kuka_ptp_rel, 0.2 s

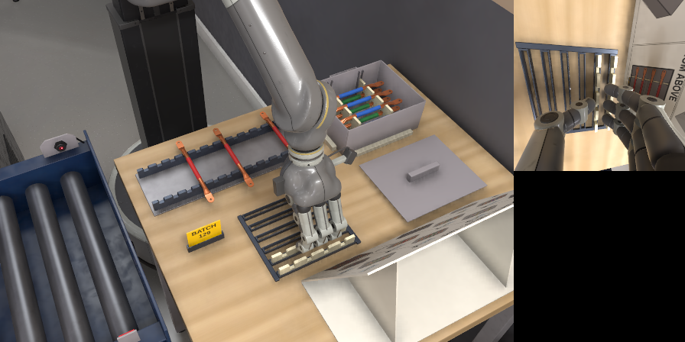R joints 11 59 17 78 -36 40 8, 767 -1 894, 21 -1 -98, 98 -2 21, 13, tips 0 -19 176, 30 17 178, 0 17 178, -30 17 178. Torso joints 862. Base. Camera 1222 -352 1714, -58 30 -75, 47 88 -1

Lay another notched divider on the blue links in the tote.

PTP_REL {A1 -0.16, A2 0.84, A3 -0.28, A4 -0.20, A5 0.03, A6 -0.82, A7 0.38}
